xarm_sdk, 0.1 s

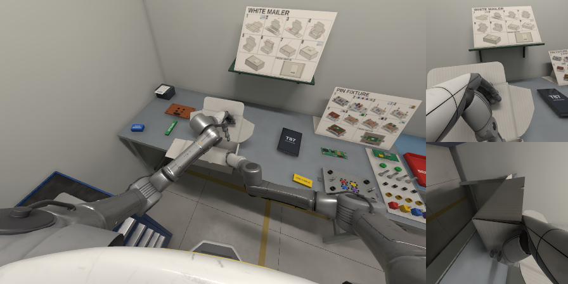R 621 -40 829, 74 -23 -64, 26 97 -5, 6, tips 18 46 134, 24 67 134, 6 68 134, -11 68 131. L 704 9 989, 20 -55 -81, -97 1 -24, 85, tips 7 23 128, 25 -77 135, 7 -80 135, -11 -81 131. Base. Head 10 50. Camera 131 13 1550, 63 11 -77, 17 -99 0
right.set_servo_cartesian([621.1, -39.6, 829.3, -175.9, 50.2, 168.2])
right.set_gripper_position(46)
right.move_thumb(17.8, 45.8, 133.5)
right.move_index(23.9, 66.7, 133.8)
right.move_middle(6.2, 68.3, 134.3)
right.move_ring(-11.4, 68.5, 131.2)
left.set_servo_cartesian([704.1, 9.4, 988.8, -163.4, -31.9, -99.5])
left.set_gripper_position(700)
left.move_thumb(7.1, 22.9, 127.9)
left.move_index(24.6, -77.2, 135.4)
left.move_middle(6.6, -80.3, 134.6)
left.move_ring(-10.7, -81.0, 131.1)
base.move(0.0, 0.0, 0.0)
head.move(9.7, 50.4)

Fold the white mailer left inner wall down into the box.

right.set_servo_cartesian([620.2, -39.7, 827.1, -176.3, 52.0, 168.4])
right.set_gripper_position(0)
right.move_thumb(18.8, 62.0, 126.7)
right.move_index(23.3, 62.3, 131.9)
right.move_middle(6.0, 65.9, 133.8)
right.move_ring(-11.4, 65.1, 130.4)
left.set_servo_cartesian([689.2, 9.4, 988.6, -163.5, -31.9, -99.6])
left.set_gripper_position(687)
left.move_thumb(7.2, 23.0, 128.3)
left.move_index(24.6, -76.8, 135.4)
left.move_middle(5.5, -76.3, 135.6)
left.move_ring(-12.7, -78.1, 132.1)
base.move(0.0, 0.1, 0.0)
head.move(9.8, 50.3)
